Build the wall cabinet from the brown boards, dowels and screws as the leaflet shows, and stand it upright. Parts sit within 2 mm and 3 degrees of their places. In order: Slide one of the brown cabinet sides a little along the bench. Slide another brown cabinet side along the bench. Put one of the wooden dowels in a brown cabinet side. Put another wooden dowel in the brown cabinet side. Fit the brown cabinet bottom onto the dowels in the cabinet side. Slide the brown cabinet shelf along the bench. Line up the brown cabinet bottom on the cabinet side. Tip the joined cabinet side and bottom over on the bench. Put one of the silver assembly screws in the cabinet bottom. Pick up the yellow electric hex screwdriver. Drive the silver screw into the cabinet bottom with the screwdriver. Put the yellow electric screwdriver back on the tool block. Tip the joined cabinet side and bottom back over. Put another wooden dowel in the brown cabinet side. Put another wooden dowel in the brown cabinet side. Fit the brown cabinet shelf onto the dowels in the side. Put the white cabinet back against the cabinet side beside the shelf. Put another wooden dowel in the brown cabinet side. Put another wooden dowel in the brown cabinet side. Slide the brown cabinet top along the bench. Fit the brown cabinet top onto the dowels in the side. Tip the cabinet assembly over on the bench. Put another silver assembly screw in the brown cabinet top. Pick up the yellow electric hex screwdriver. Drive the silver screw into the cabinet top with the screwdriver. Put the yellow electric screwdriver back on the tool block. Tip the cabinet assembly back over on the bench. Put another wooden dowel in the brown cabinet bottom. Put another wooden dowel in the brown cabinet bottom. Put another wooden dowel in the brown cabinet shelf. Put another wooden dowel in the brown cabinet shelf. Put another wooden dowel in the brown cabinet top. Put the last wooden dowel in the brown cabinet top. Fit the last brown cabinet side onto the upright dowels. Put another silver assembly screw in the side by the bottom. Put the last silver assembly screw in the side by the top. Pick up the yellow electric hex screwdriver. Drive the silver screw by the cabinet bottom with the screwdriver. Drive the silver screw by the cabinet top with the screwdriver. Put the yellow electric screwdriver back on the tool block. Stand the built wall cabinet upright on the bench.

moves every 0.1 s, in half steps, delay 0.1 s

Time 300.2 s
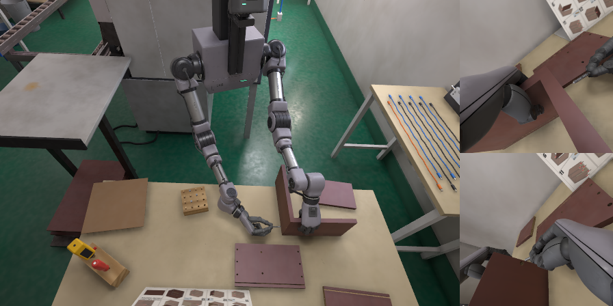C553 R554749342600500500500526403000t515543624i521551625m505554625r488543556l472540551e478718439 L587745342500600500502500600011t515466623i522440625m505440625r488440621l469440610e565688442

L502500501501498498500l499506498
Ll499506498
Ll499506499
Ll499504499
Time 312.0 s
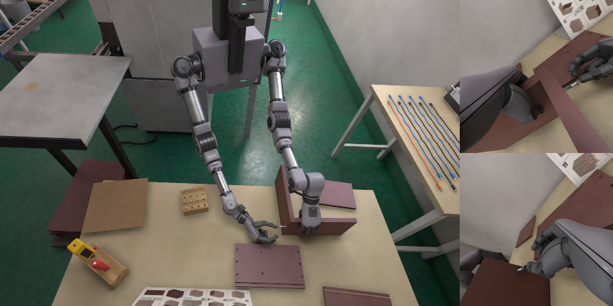C553 R559752337600500500500526403024t515527625i522567625m505566625r489540566l473538559e481707425 L587745342501600500501500600011t515467623i522441625m505440625r488440621l469439608e564688442

R507500501
R506498500
R506496500
R506494500
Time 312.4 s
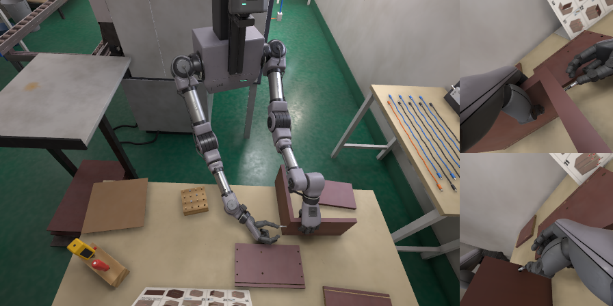C553 R561751337600500500500526403024t515527625i522567625m505566625r489540566l473538559e481706425 L587745342501600500501500600011t515467623i522441625m505440625r488440621l469439608e564688442

R507494501t499500500
R509496502
R509498502
Rt500499500
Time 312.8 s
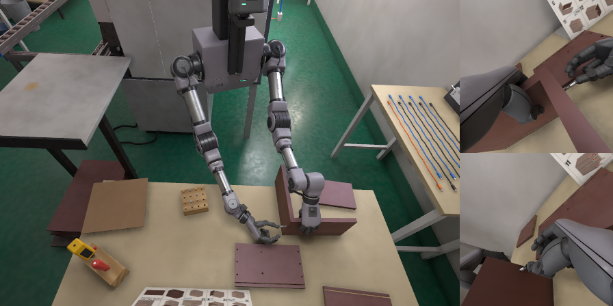C553 R561751337600500500500526403023t515528625i522567625m505566625r489540566l473538559e482707425 L587745342501600500501500600011t515467623i522441625m505440625r488440621l469439608e564688442

hold
hold
Rt500499500
R507498501
hold
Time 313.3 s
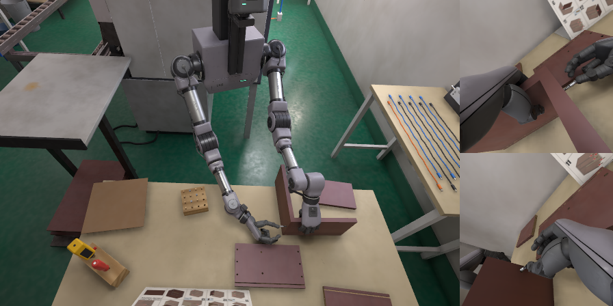C553 R561751337600500500500526403024t515528624i522567625m505566625r489540566l473538559e482706425 L587745342501600500501500600011t515467623i522441625m505440625r488440621l469439608e564688442

hold
R499500502
R490502502
R483504501
